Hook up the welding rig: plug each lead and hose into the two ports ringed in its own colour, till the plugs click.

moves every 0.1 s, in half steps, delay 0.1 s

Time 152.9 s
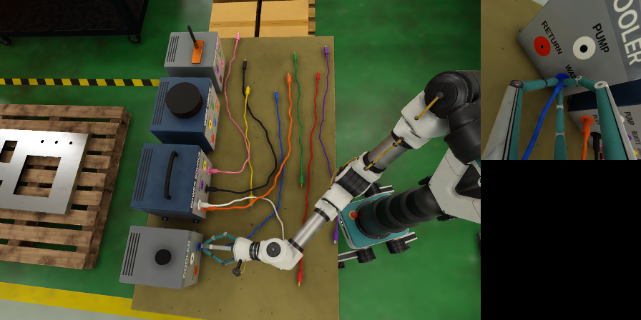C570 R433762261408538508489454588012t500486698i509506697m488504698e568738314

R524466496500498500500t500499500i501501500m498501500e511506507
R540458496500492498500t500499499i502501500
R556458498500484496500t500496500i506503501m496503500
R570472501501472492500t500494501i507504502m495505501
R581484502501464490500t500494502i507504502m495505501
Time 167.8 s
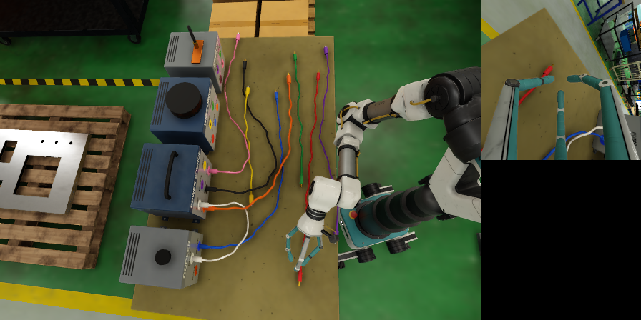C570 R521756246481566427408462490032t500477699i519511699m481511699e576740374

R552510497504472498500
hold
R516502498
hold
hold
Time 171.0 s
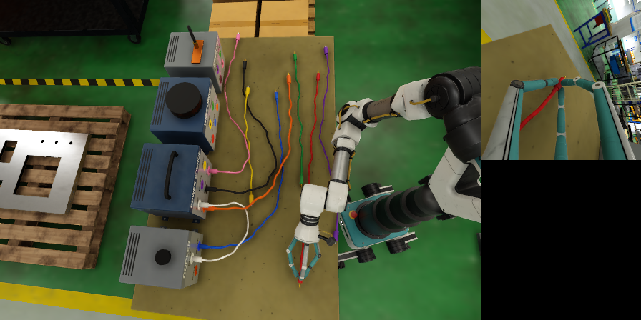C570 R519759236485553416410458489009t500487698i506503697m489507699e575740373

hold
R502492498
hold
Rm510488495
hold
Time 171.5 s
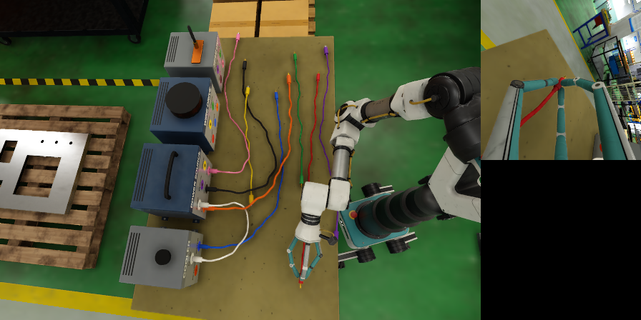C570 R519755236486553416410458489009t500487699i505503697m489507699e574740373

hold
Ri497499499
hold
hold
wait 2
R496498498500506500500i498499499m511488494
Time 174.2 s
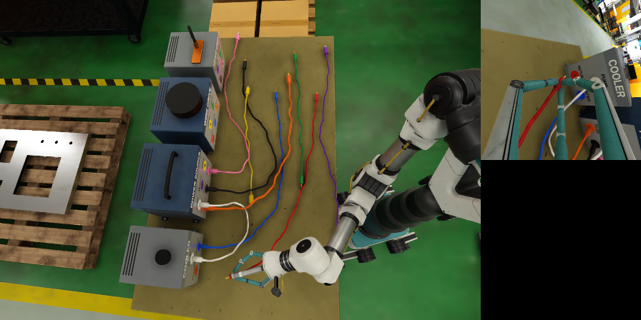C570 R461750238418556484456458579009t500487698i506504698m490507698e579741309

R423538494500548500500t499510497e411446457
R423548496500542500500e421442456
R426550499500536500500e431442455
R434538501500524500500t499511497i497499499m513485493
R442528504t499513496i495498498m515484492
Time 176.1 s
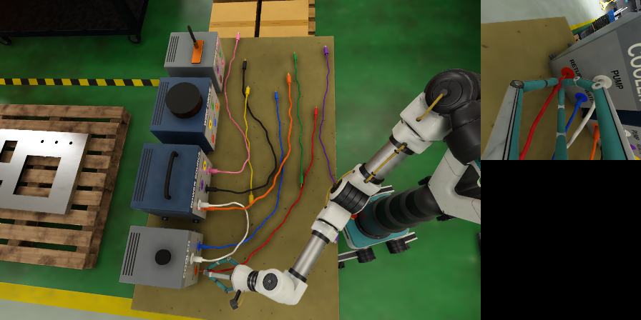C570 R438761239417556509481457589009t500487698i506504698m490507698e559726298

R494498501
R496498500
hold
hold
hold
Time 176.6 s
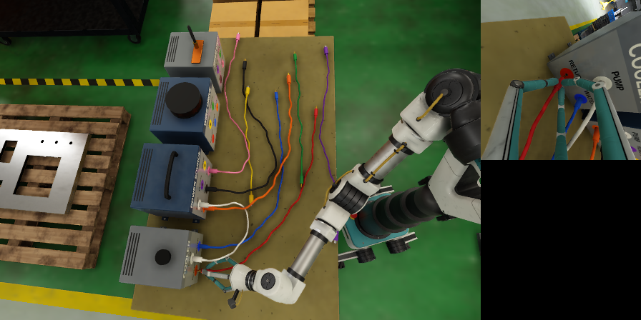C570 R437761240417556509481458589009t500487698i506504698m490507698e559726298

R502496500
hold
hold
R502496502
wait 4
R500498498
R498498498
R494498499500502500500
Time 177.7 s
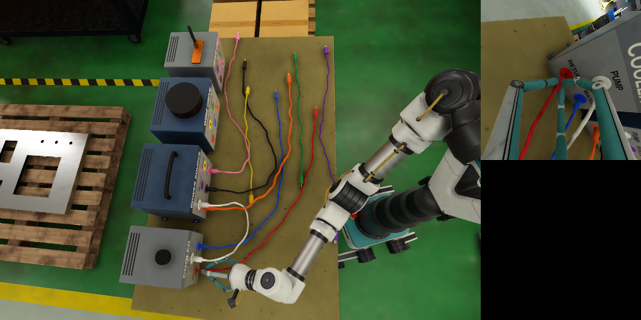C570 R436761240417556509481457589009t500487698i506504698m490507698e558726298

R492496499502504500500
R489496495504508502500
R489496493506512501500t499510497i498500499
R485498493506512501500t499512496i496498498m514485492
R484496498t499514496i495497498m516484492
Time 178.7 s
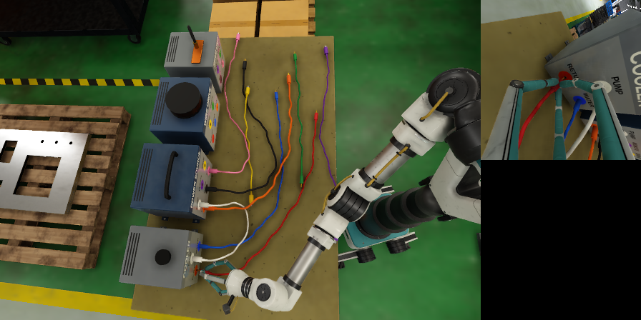C570 R434761239419556517487454588008t500488698i502502696m484502698e555718292

Rt499513496m522492493
Rt499513496i501499500m522492492
Rt499512496i500498500
Rt499512496
Rt499512496
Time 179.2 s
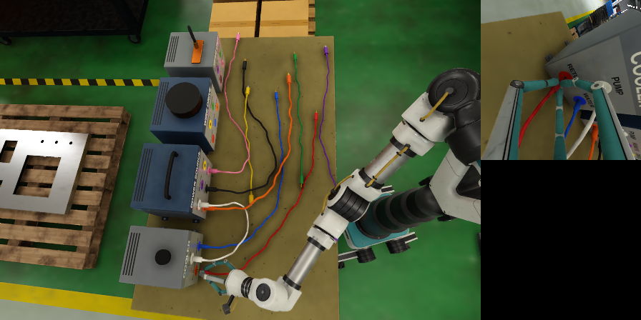C570 R434761239419556517487454588007t500489697i503502697m486504698e555718292

Rt499511497m521490492
Rt499511497
Rt499511497m521489492
R491496507t499511497i499499500m522489492
R495496507t499511497
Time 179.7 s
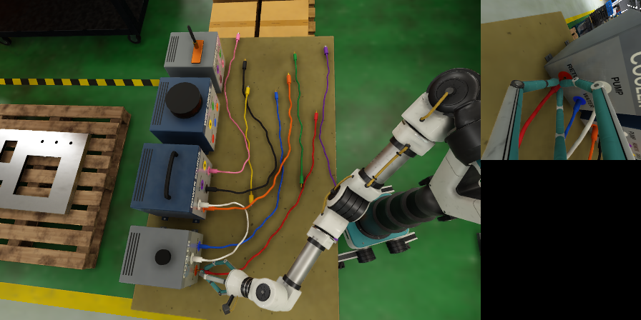C570 R434761239419555517487454588006t500489697i503502697m487505698e555718292

R499496506t499511497
R505498506t499511496m521488491
R509496505500498496500t499511496i497499499m521486491
R509492505499496486500e489500513
R509490505498494478500t499511496i495500499m520483490e481494514
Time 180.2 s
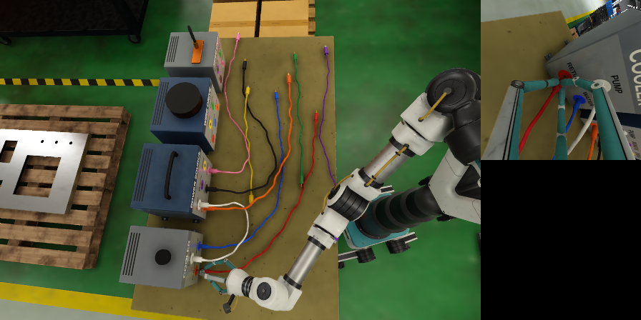C570 R435761240421559516485455588006t500489697i506502698m492508697e555720293

R507488505500494476500t499507498i499503500m512486494e475486513
R506492503500494480500t499507498m511486494e481488508
Rt499507498i498503500
Rt499508497m511486494
Ri492495496m510492496
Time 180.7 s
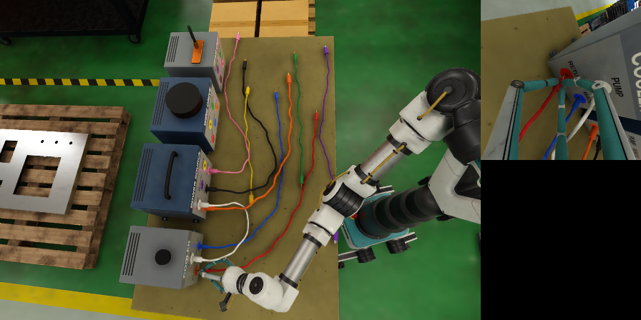C570 R436761240426566513477458588008t500488698i506504698m491507698e552719295

hold
hold
hold
hold
hold
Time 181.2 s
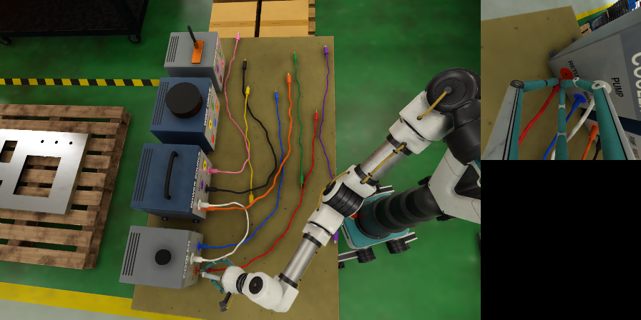C570 R436761240427567513477458588006t500488698i504503697m492508698e552719295

R504498498
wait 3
R504498498500502504500
R506500495503506506500
R509502493507512509500
R511502491509516513500
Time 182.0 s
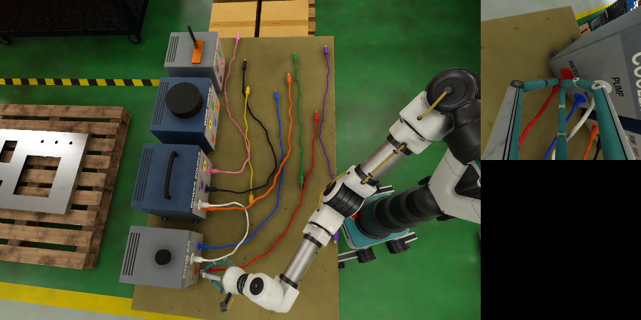C570 R436761240426565515480457588006t500488698i504503696m492508698e552718294

R511502491509516513500
R509500493507512511500
R506498495505506508500
hold
hold
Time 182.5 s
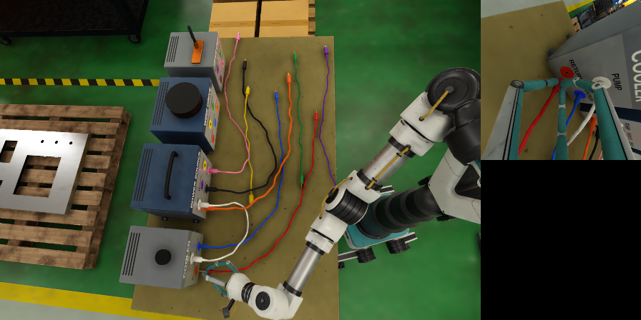C570 R437761239423558525491451587006t500488698i504503697m492508698e553714289

hold
R500496500
R498496502
R496496502
R494496503
R494496501
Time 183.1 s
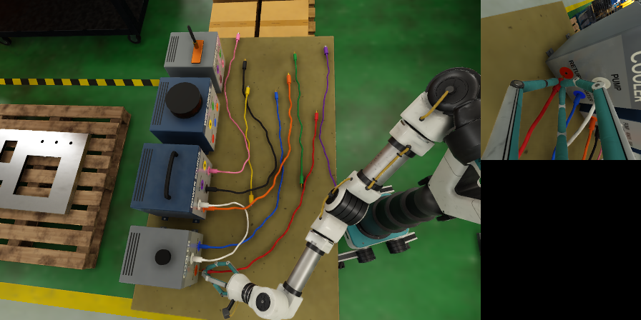C570 R436761239423558525491451587006t500488698i504503696m492508698e552714289

R494496501
hold
hold
hold
hold
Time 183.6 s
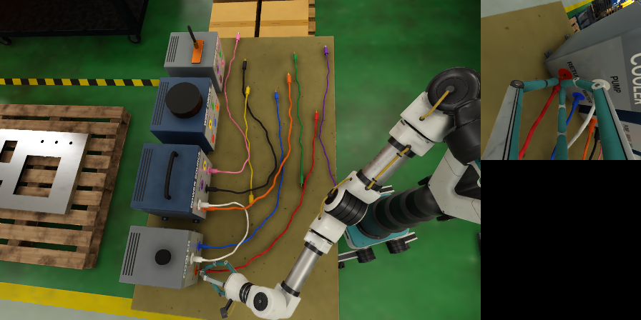C570 R435761239423558525491451587006t500488698i504503696m493508698e552713288

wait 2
R502498502
R500498502
R496498502t500509498m508491497
R494496501502502500500
R492498497504506502500
R489498495506508501500t500510497i494496498m510490496
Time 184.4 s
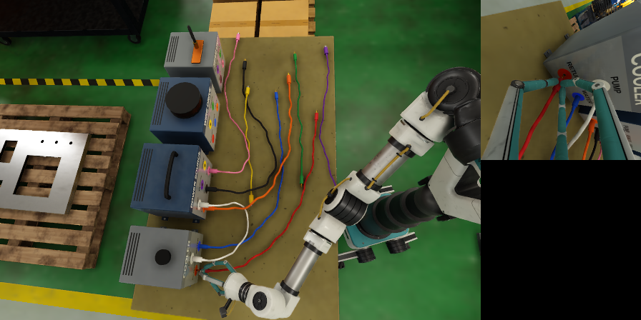C570 R435761240423558525491450586005t500488698i503503696m492508698e551711287

R487498495506508501500t500511496i493495497m512489494
R484498500504506502500t500511496i492495496m514489493e488436459
R490496501t500496502i509506504m495502502e489454475
R492494505e491470487
Re495482492
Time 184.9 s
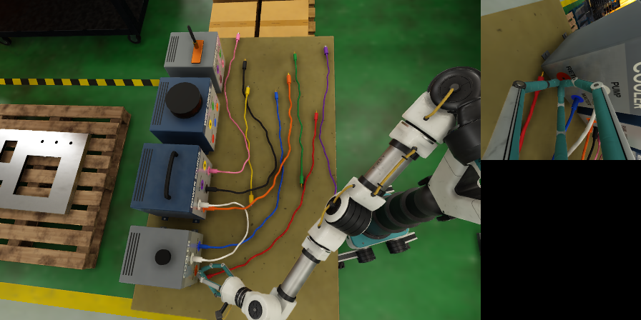C570 R432761239423556531495447585002t500491698i505502697m493504698e549700280

hold
hold
hold
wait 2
R504496504
hold
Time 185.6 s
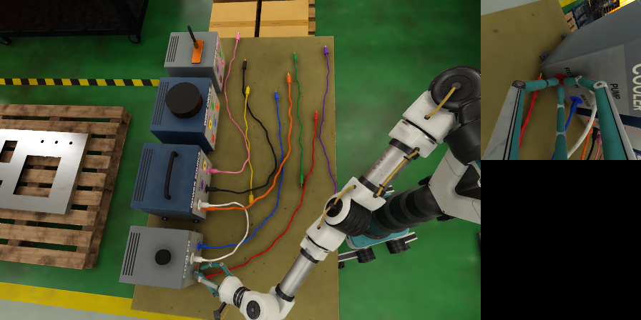C570 R431761239423556531495448585011t500488699i510506699m490506699e549700280

hold
R504496504
hold
hold
hold
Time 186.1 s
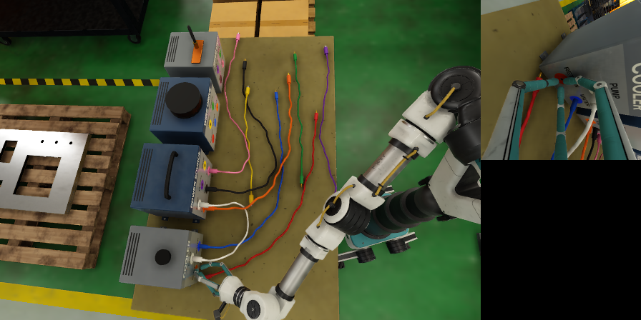C570 R431761240423557531495448585011t500488699i510506699m490506699e549701281

R510486499t500497500i503502500m497502500
R518474496498498500500t500491500i508504500m492505500
R531456491496496498500t500490500i508505500m492505500
R543444486494492497500
R550450477489488495500e501556552
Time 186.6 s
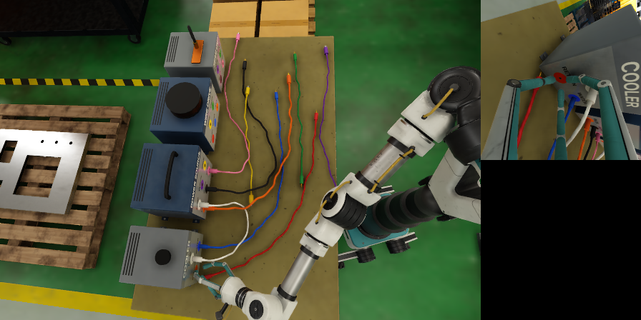C570 R436755237423558527492450586031t500478699i519511699m481511700e548708287

R551466469487482491500e507550546
R549494463485478489500
R542516462483478488500
R531524467485480491500
R521522474489486493500
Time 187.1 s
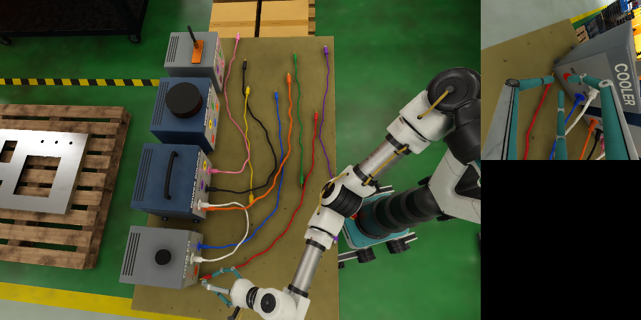C570 R443755230425565511478460589031t500478699i519511699m481511700e551717295

R513514485494490497500
hold
hold
hold
hold
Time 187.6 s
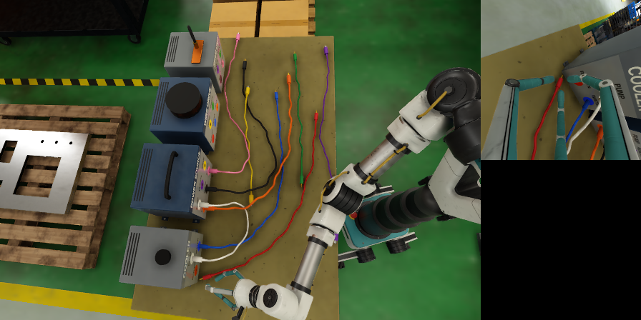C570 R445757228426567506473463589031t500478699i519511699m481511700e552719297

hold
hold
R502500498
hold
hold
R502498498
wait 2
R496502504500494502500
R491508513499484506500
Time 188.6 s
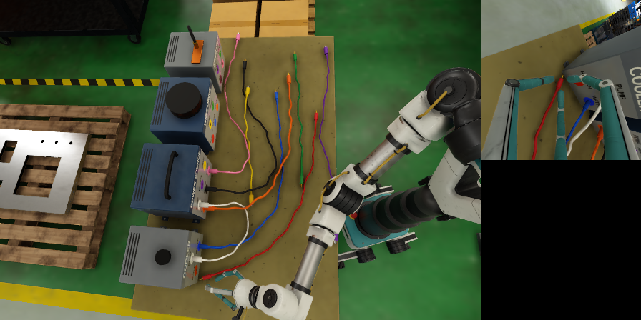C570 R445758228425566505473463589031t500478699i519511699m481511700e552719297

R482518526499472512500
R475524533498464518500
R470526537498458520500
R470528537498456520500
R475530531498462516500e492526597
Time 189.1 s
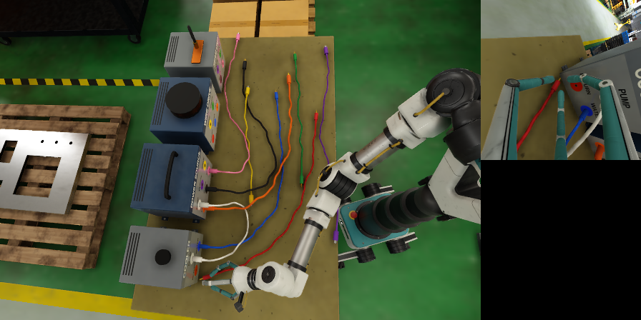C570 R439762233420558486457460581031t500478699i519511699m481511700e551728315

R482532522499472512500e493516571
R491534511499484508500e496506537
R494536503t500502500i498498500m502498500e501504512
R498532498t500508500i496497500m504497500e502502500
R500526498t500510500m504497500
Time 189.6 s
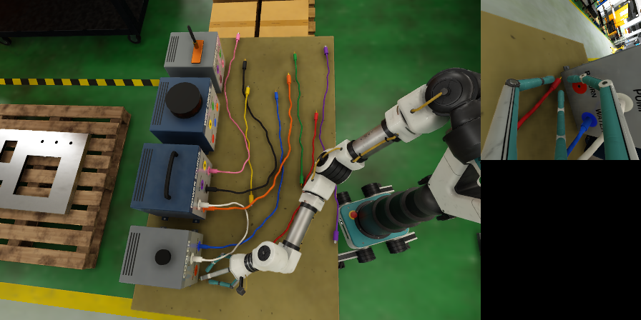C570 R436769235419553476450458575027t500480699i517510699m483510700e551731323

R502516498t500505500i496498500m505498500
R502510500t500503500i496498500m505498500
R502508500t500499500i496498500m503497500
Rt500505499i494497498m505495498
Rt500510496i489493495m512491494
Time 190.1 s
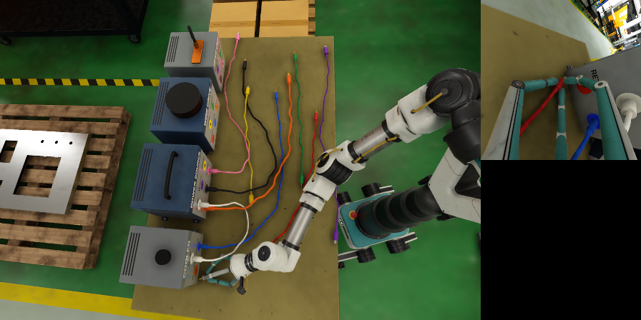C570 R436771234419553475450458575013t500487699i511506699m488509700e551731323

Rt500515495i484491493m517488492
R502500502t500513495i488493494m516487492
R502494502i489494495m514486493
R502480502
R502464500m514485493
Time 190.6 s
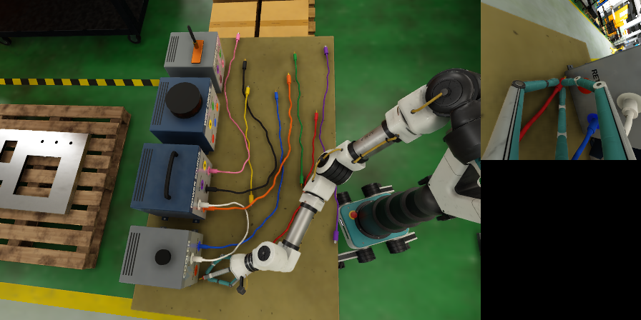C570 R436770235419553476449458575008t500489698i506504696m490509699e551731323

R504438498t500508498i495498499m508488496
R504424498e485488508
R504422500t500509497i494497498m511491495
R502434500t500510497i493496497m512491495
R502456500
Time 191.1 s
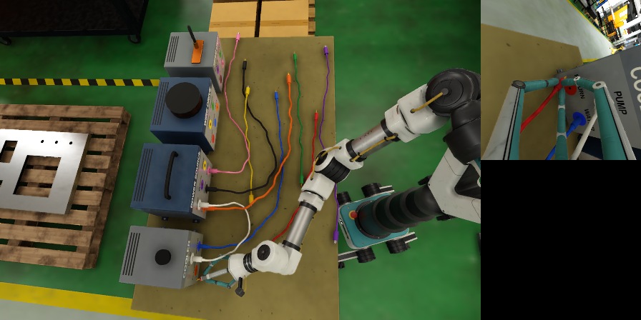C570 R436758235419553475449458575008t500489699i506503697m490509699e549729324

hold
R504490498t500511497i492496497m513490495
Rt500512496i491495496m514489494
Rt500513496i490494496m515488494
Rt500512496i491495496m513489494
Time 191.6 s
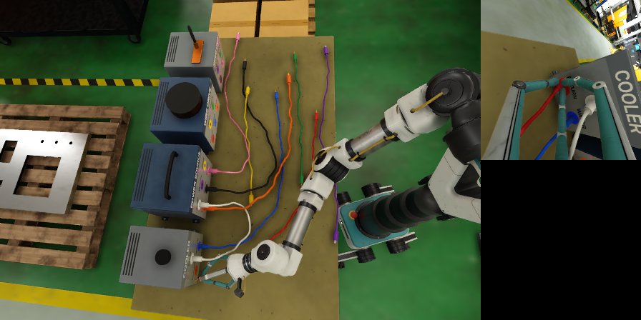C570 R436755235419553476450458575008t500489699i506503697m490509699e548729324

Rt500510496i493496497m512490495
Rt500509497i494497498m510491496
Rt500508498i496498499m508491497
R504498500502504500500m509491496
R506500499502510500500m509491496
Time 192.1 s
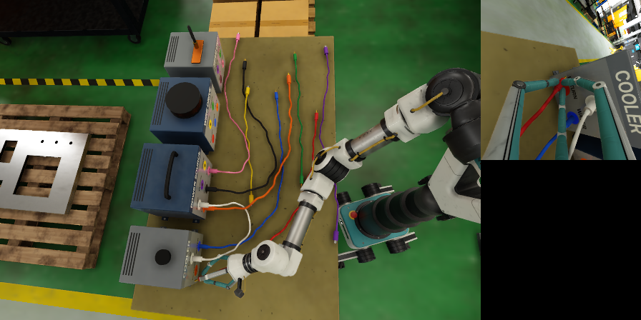C570 R436756235419553476450458575009t500489699i507504697m490509699e549729324

R508506501502520498500t500507498i497498499m507492497
R512510501502528498500t500505499i499499500m505493498
R516514500504536498500t500504499i500500501m504494498
R516516502504540498500t500504499i501501501m503495499
R516514502504542500500t500504499m502495499
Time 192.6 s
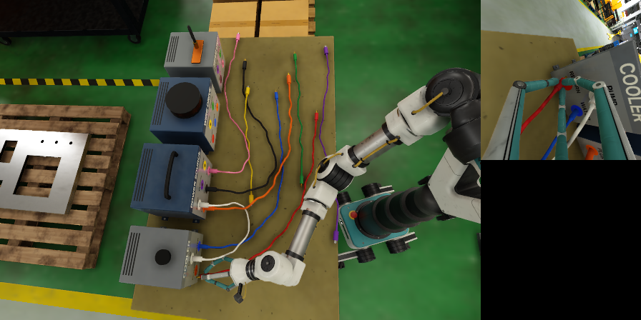C570 R438759236417555495467457584010t500488700i508504698m489510700e551728314

R512514503504540500500t500503499i502501500
R508512501504534500500
R502508502502526500500m502496499
R498504502502516500500i501501501
R496500502
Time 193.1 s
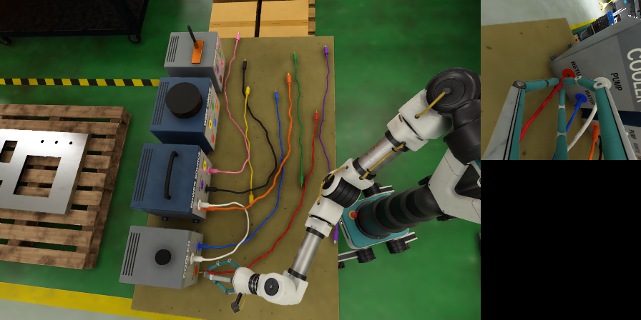C570 R439761238417555512483455588012t500488700i510505698m489509700e553723302

R496498500500504500500t500502500
Rm501496499
hold
Rt500503499
hold
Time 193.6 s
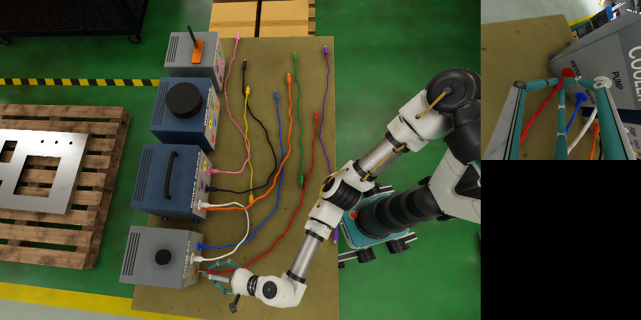C570 R438761238418555514485455588013t500488700i510506699m488509700e552722300

Ri501500500m502497499
Rt500506498i496498498m507494497
hold
Rt500506498i496497498
Rt500508497i495497498m508492496
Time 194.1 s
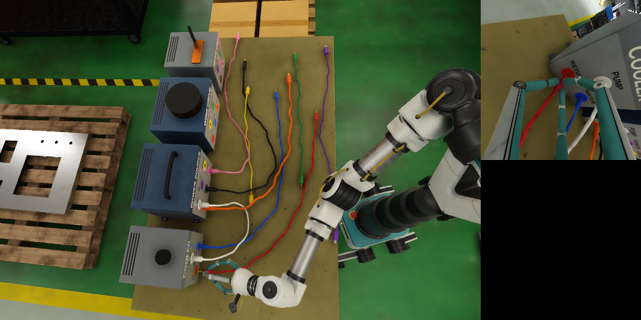C570 R438761238418555514485455588011t500489700i509505698m489510700e552722300

Rt500509497i493496498m510490496
Rt500510497m511490496
Rm511489495
hold
Rt500509497i495497498m509490496
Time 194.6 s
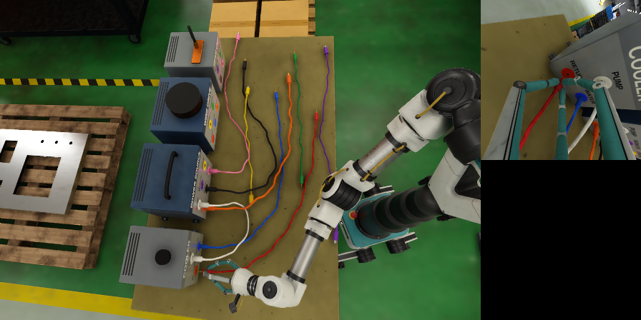C570 R438761238418555514485455588009t500489699i507504698m490510700e552722300

Rt500508497i496498498m508490496
Rt500507498i497499499m507490497
R502496500500500498500
R500496500500502496500t500508497i496499499m508489496
R496496500499502494500m508490496
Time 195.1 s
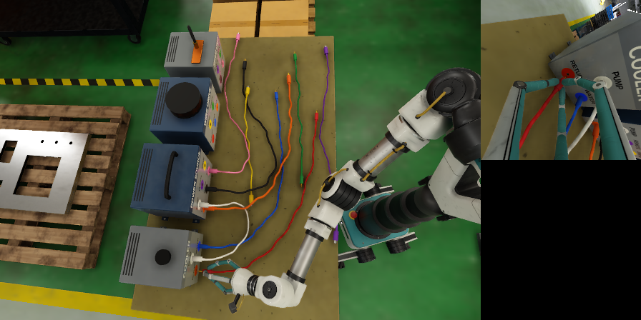C570 R438761239418556514485456588009t500489699i507505698m489509700e552722300

R494496499499504492500
R494496499
Ri496497498m510489495
R500498500t500509497i495497498
Rm510488494
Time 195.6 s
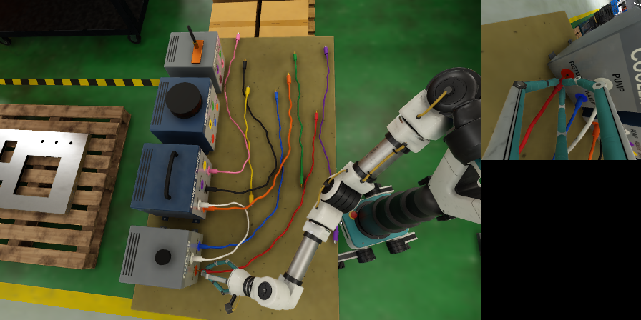C570 R437761239420559515485457589009t500489699i507504698m489509700e551720298

Rt500510497
hold
Rm510488495
hold
R502496500
hold
R498498500
R496498500
